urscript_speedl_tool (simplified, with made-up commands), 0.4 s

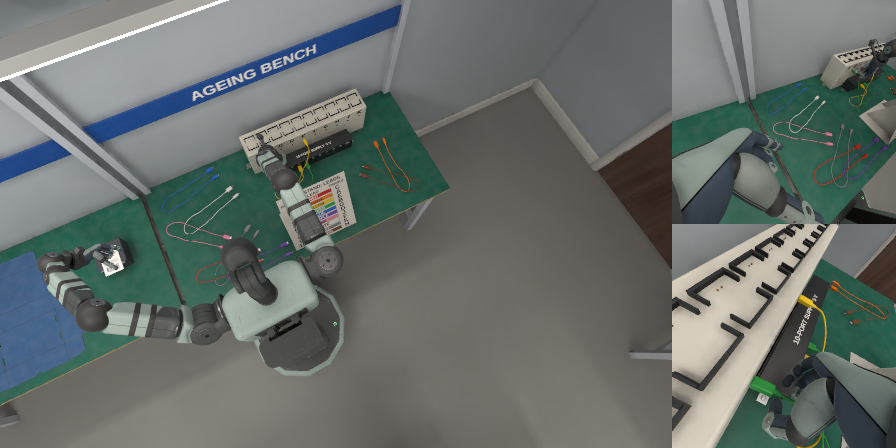R -242 1599 791, -48 86 15, 86 44 25, 10, tips 14 23 91, 14 56 91, 6 36 62, -8 34 56. L -736 1378 300, 78 59 -19, 23 -55 -80, 60, tips 12 11 103, 13 -88 104, 5 -37 62, -8 -34 55. Base. Camera 2523, 2 95 30, 100 -2 0

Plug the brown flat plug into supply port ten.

right: speedl(in_tool([-0.045, 0.011, -0.148, 0.21, -0.12, -0.47]), a=5)
right: rq_move(223)
right: set_thumb([0.000, 0.000, 0.000])
right: set_index([0.000, -0.002, 0.000])
right: set_middle([0.000, 0.000, 0.000])
right: set_ring([0.000, 0.000, 0.000])
left: speedl(in_tool([0.000, 0.000, 0.000, 0.00, 0.00, 0.00]), a=5)
left: rq_move(65)
left: set_thumb([0.000, 0.000, 0.000])
left: set_index([0.000, 0.000, 0.000])
left: set_middle([0.000, 0.000, 0.000])
left: set_ring([0.000, 0.000, 0.000])
set_base([0.000, 0.000, 0.000])
